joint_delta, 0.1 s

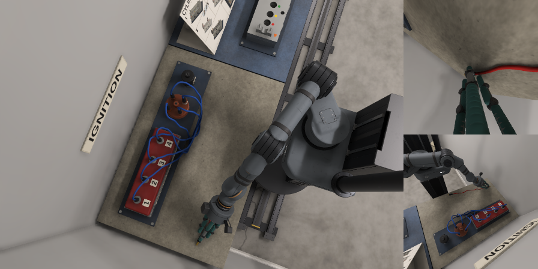R joints 54 -125 81 64 -13 -16 108, 350 517 874, 17 73 -66, -15 -64 -75, 31. Torso joints 852. Base. Camera 385 347 2286, 7 -16 -98, -95 -32 -2

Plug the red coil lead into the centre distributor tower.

R500500502498501500499469 B500500500
